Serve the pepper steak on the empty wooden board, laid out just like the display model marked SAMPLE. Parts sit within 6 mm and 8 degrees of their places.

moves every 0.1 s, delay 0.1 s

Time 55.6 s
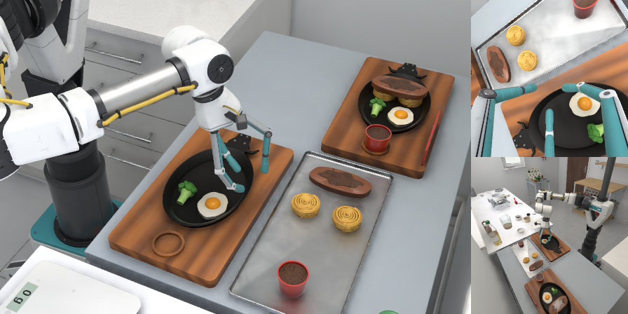C542 R509708468535594495408533481055t500466700i529517699m471517699e413640416

R538499498466463499500
R538499499465463501500
R538500499465464504500
R538501499464465505500
R537502498465467507500
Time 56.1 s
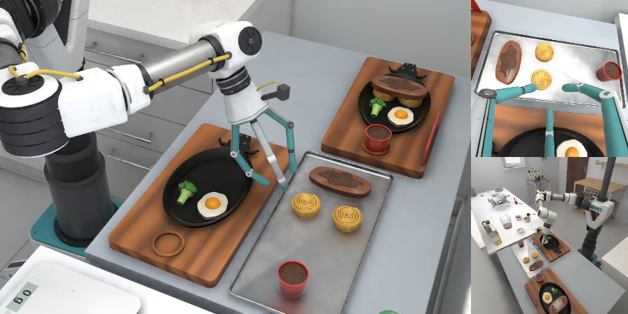C542 R525708466542586472433509426055t500466700i529517699m471517699e429635424

R534505498467470507500
R528509499472476507500e529491522
R522512499478481506500e522495517
R514511500485488504500
R507511500
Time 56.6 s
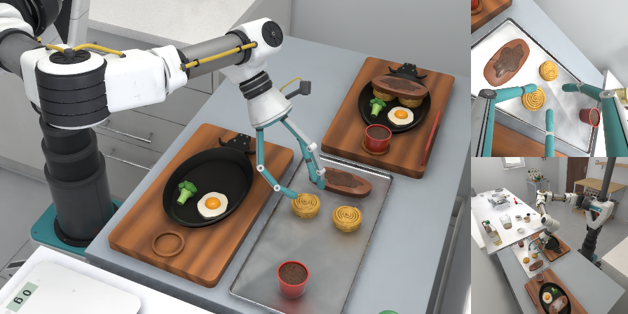C542 R538711464548576456465471411055t500466700i529517699m471517699e443630433

hold
R500504501499499500500
hold
hold
hold
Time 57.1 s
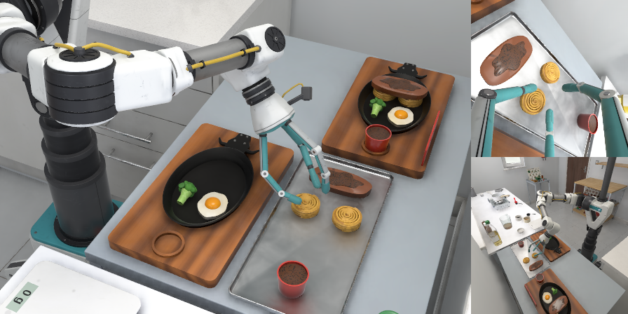C542 R539713463549574454468466411055t500466700i529517699m471517699e445631435

hold
R499502501t500495500i505502500m495503500
R499506501t500490500i509505500m492505500
R498513501t500492500
R498517502m496502500
R498517502
R499514502
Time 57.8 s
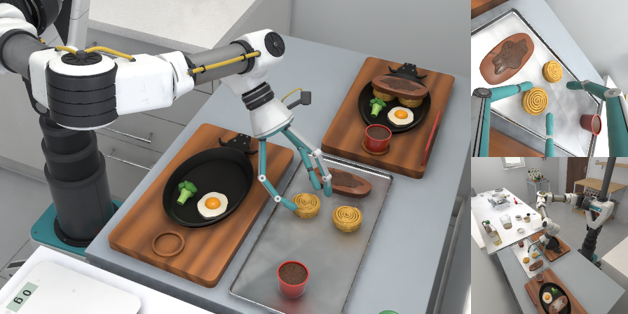C542 R539717463549574454468466411073t500457700i537522699m463522699e446633435

R499508501
hold
hold
hold
hold
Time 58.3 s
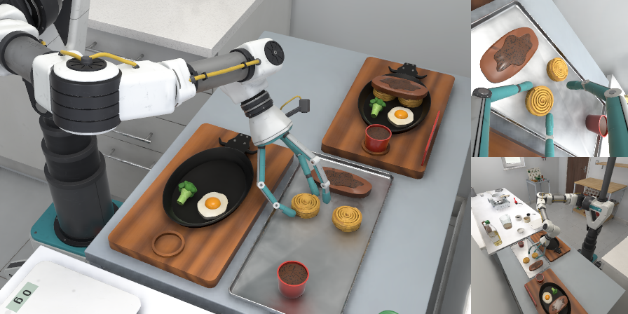C542 R539721463549574454468466411074t500457700i538522699m463521699e446635435

R500500501t500506500i495497500m505497500
R500501501t500511500i490494500m510494500
Rt500512500i490494500m510494500
Rt500501500i499500500m501499500
Rt500504498i498499499m505494498
Ri497498499m507492498
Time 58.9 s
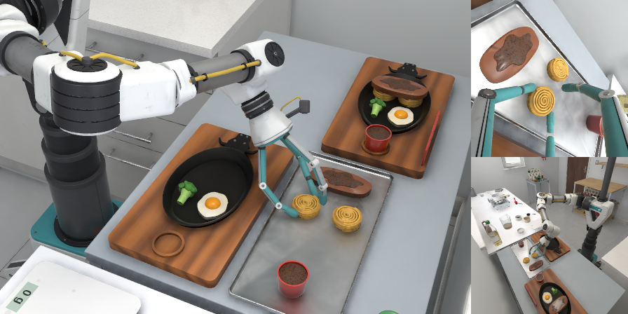C542 R539721463549574454468466411060t500464700i529517699m468521700e447635435

Rt500507499i494497499m508492498
hold
R499494502
R499488502i500499500m506492499
R497478503
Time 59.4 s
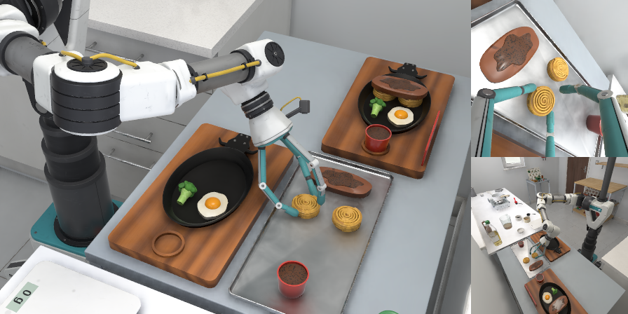C542 R539721463549574454468466411054t500465699i524514698m469520699e447635435

R492470504
R482467508
R470468514
R453477522500501500500
R441486528
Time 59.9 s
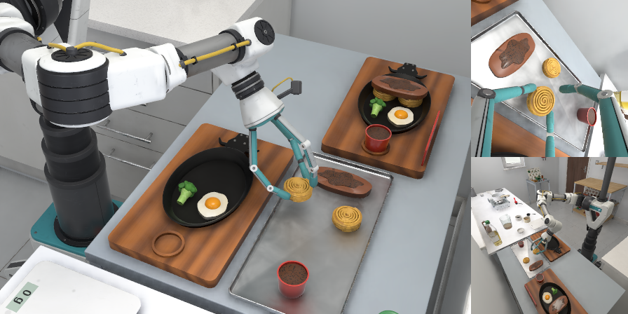C542 R533710466549574455468467411054t500465699i524514698m469520700e443630434

R431493531e489490495
R427497533e494490498
R425499533
R427501532500501501500
R436503528
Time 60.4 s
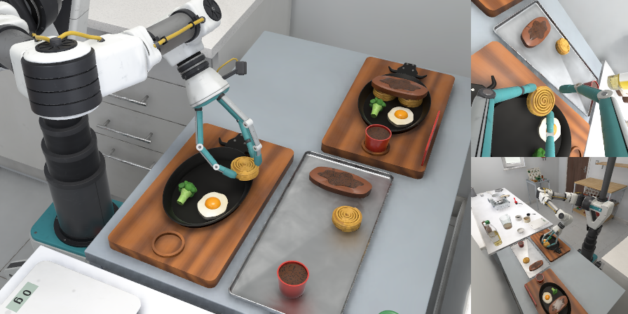C542 R505708478550574454468467411054t500465699i524514698m469520700e440625432

R448506524
R464507517
R478507511
R489504506
hold
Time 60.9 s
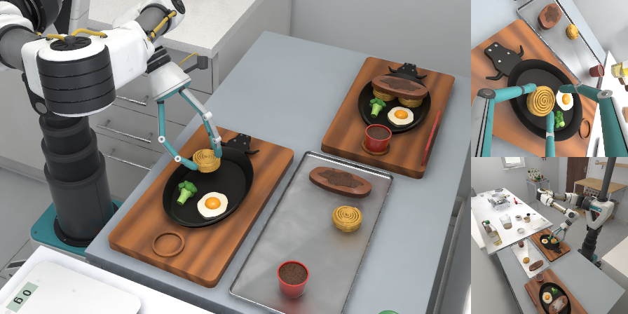C542 R488710485549574454467467411054t500465699i524514698m469520700e444627435

hold
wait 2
R499503501
R500507501
R500513501
R500516501e503508502
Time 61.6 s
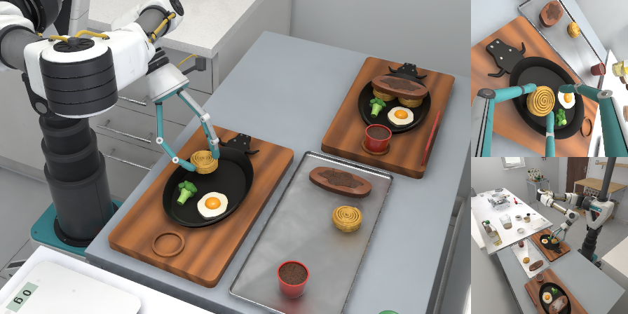C542 R487712485548574454467467412054t500465699i524514698m469520700e445628436

R500515502e503508500
R500511502
hold
hold
hold
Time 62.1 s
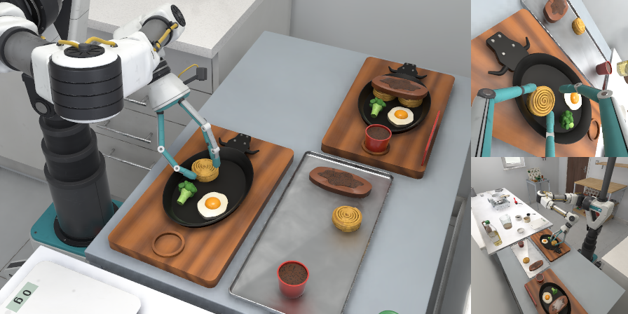C542 R487717485548574454467467412054t500465699i524514698m469520700e447631437

Rt500504499m505493499
R499498501t500501500m502498500
Rt500499500m499500500
R499497501t500499500i501501500m499501500
R499494501t500498500i502501500m498501500
R501490501t500498500i503502500m498501500
R507484498500498500500t500495500i507504500m495502500
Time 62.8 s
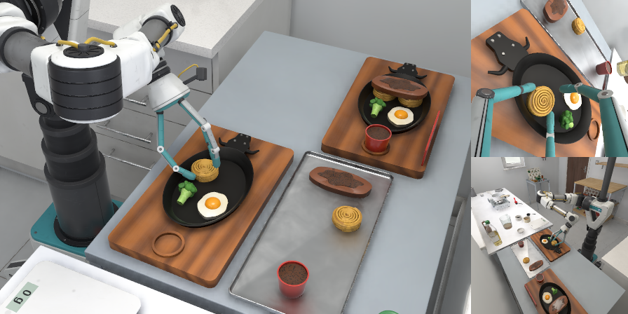C542 R487717485548575454467467412058t500463700i525514698m467521700e447630436

R516481494500496500500t500496500i509505501m496501500
R530481486500491501500i508505501m498500500
R544483480501487501500m501499500
R558487473501482501500m501499500e454497471
R568492468501479500500e456502473
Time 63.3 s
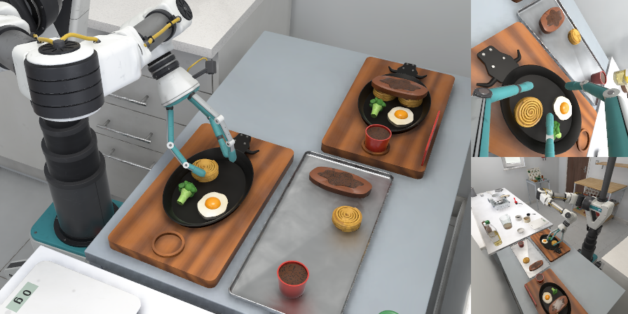C542 R496711482551575458475467409071t500458700i536520699m463522700e439626431

R575496465501477499500e461506477
R577497464501477497500
R578498464500476496500
R577498464499476495500
R576500465498477495500e497514495
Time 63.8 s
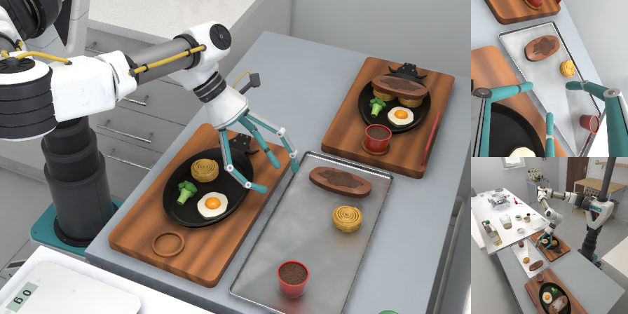C542 R522709471560576474499468405071t500458700i536521699m464522700e426628423

R572502466498478494500
R563505471498482494500
R550507477498485494500
R534508486499490496500
R520508492499494497500
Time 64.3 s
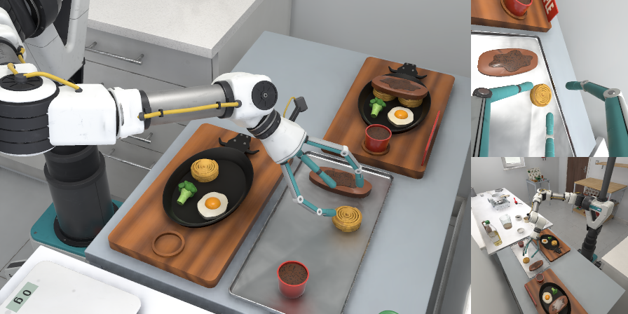C542 R554710458570571493526465410071t500458700i536521699m464522700e427634423

hold
hold
hold
hold
hold
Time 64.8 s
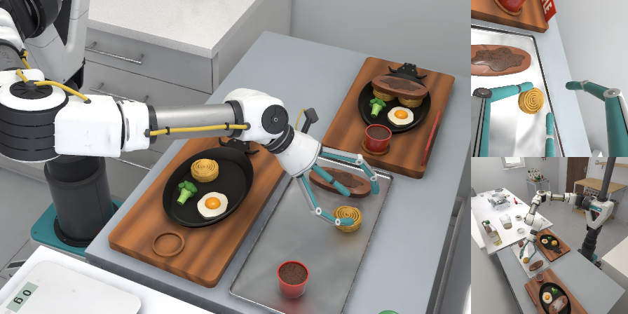C542 R559713456572569496530464412071t500458700i536521699m464522700e429637423

hold
R499499502
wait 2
R499503502t500498500i502501500m499500500
R499507503500499500500
R499514503t500499500
R499518502
R498518502
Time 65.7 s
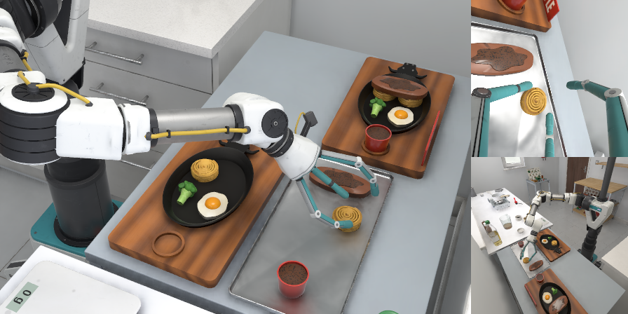C542 R559715456572569496531464412074t500457700i537522699m463521700e429638423

R499514502
R499508502
hold
hold
hold
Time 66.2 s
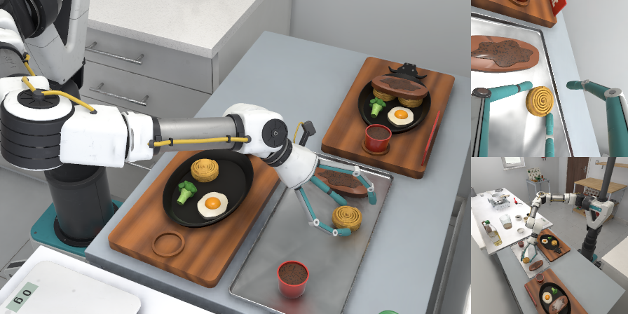C542 R559721456572569497531464412074t500457700i538522699m463521700e430640423

hold
R499500501t500506500i495497500m505497500
R499501501t500511500i490494500m510494500
Rt500512500i490494500m511494500
Rt500501500i499500500m501499500
Rt500503499i498499499m506493498
Rt500504499i497498499m507492498
Rt500507499i494497499m508492498
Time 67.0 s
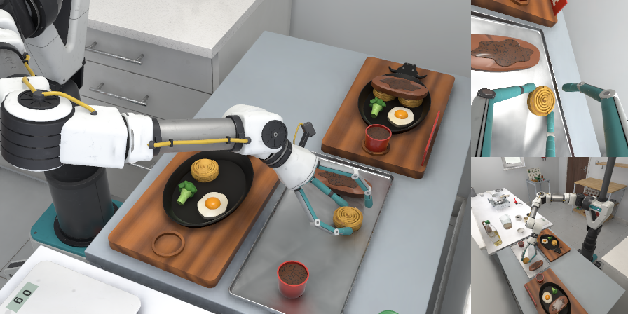C542 R559721456572569497531464412059t500463700i529517699m468520700e430641423

R499498502
R500494502m507492498
R499489502e499494500
R498480502
R494473504
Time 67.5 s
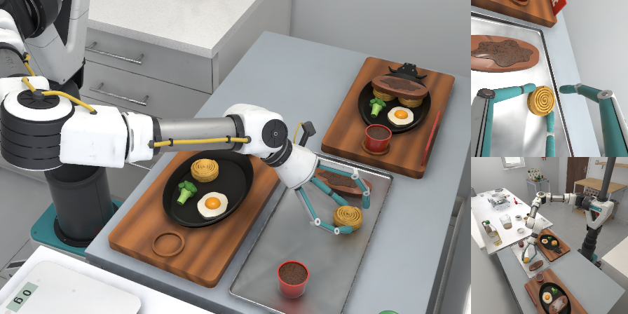C542 R559720456572569497531464412054t500464700i524514698m470520700e430640423

R486469508
R475468512
R460475518m506491499
R447483523e467491488
R437491527500501500500e461495485
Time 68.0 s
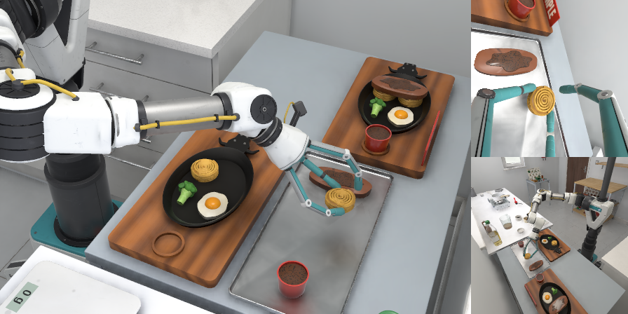C542 R552709459572569497531464412054t500464700i524514698m470520700e424635421

R432496530e462498488
R429497531e460500487
R428498532
R429501531500501501500
R433502529
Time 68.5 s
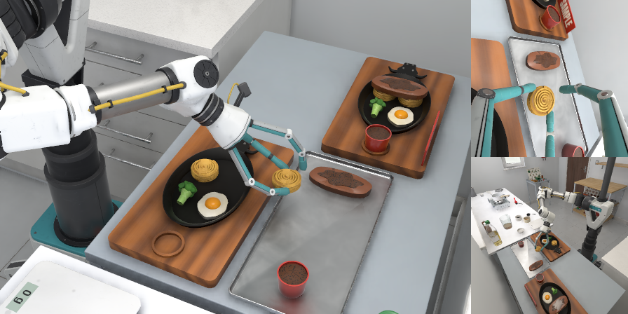C542 R528707469573569496530464412054t500464700i524514698m469519700e409633416

R443504526
R453505521e480504497
R468507515
R481506510
R490505506
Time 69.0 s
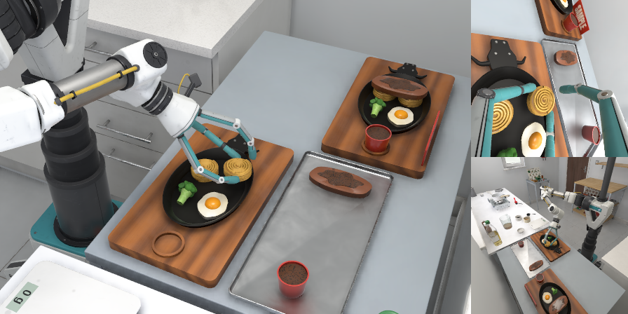C542 R503709479572569495529464411054t500464700i524514698m469519700e400635414

hold
hold
hold
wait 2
R500502502m506491498
R501506502
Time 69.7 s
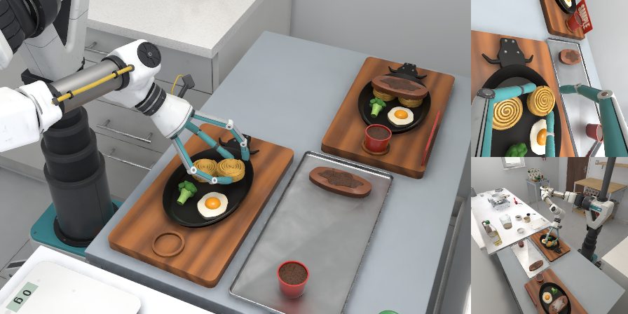C542 R501711480572569496529464411054t500464700i524514698m469519700e400636414

R501512502
R501516502
R500515502
R499511502
hold
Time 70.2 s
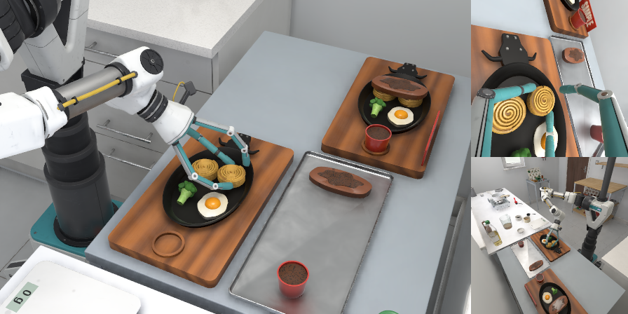C542 R501716480572570496529464411054t500464700i524514698m469519700e402638414

R499502501
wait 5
R500499501
hold
hold
Rt500503499m503496499
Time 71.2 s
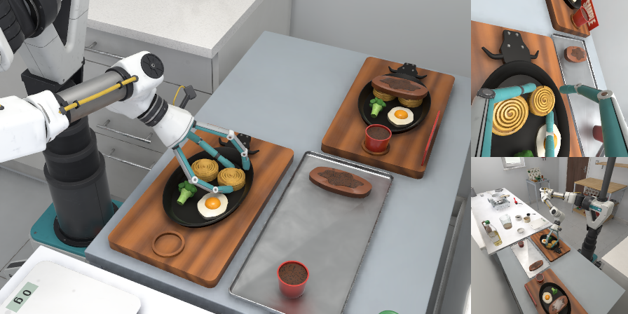C542 R501717480572570496529464411054t500464700i524514698m469519700e402639414

R500498501t500499500m500500501
Ri501501500m499500500
R500497501t500499500i502501500m499500500
R500494502t500498500i503502500m498501499
R501491502t500497500i503502500m498501500
R508486502500501500500t500495500i509505501m495502500
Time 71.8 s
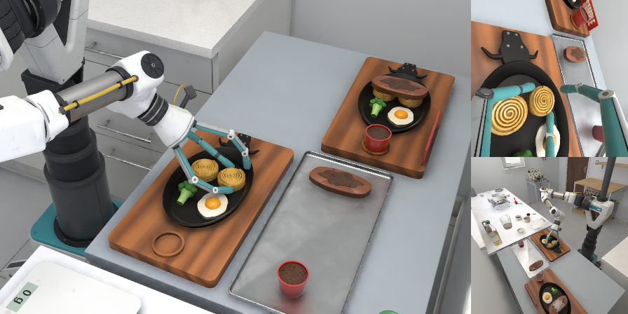C542 R501717480572570496529464411059t500461700i526515698m467520700e402639414

R517483502501503501500t500497500i509505501m497501500
R533481503501505503500t500499500e530485509
R547482503501507504500t500501500i503501500m500499499e543482513
R562487504501509505500e558482520
R572492505501511505500e566486527
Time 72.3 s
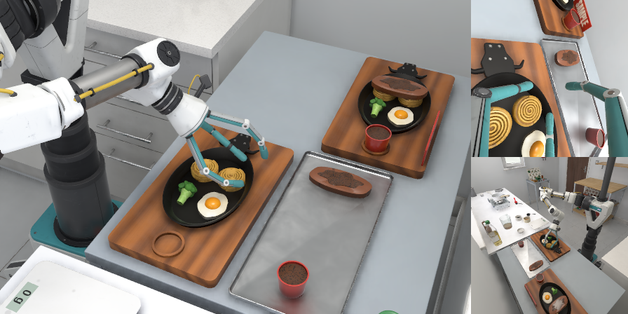C542 R510711480570571493526466410071t500458700i535521699m463521700e410634416

R578496505501512505500
R581497505501512505500
R577500505501512505500
R572503505501511504500
R561505504501510503500
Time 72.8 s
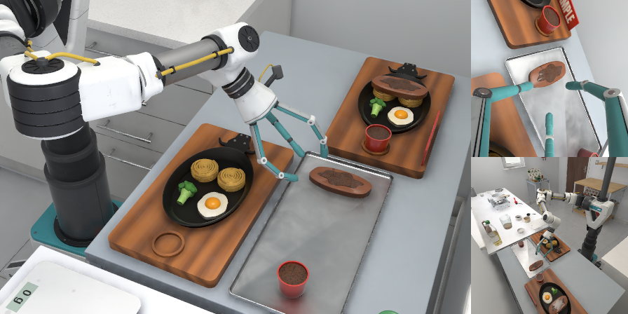C542 R540710481562577484514469406071t500458700i536521699m463521699e437630429

R547507503500508501500
R530508502
R517508501500503500500
hold
R503502501
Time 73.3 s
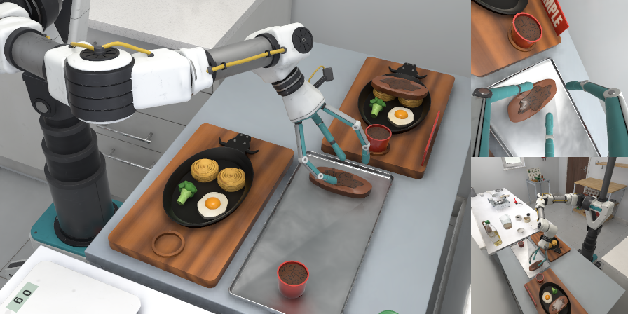C542 R558713481557579478505470405071t500458700i536521699m463521699e452634440

Re501499501
hold
hold
hold
hold
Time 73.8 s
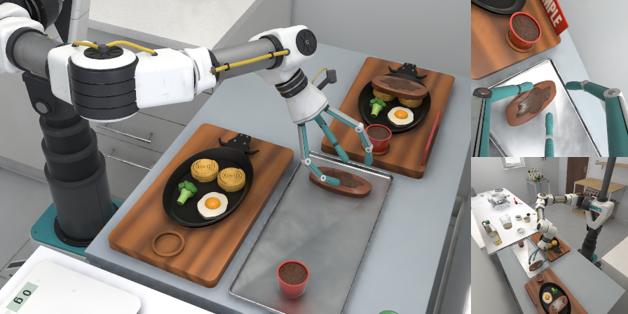C542 R559714481557579478505470405071t500458700i536521699m463521699e452633441

R499502502t500497500i503502500m498502500
R499506501499499500500
R498513501
R499518501499499499500
R499518501
R499514501
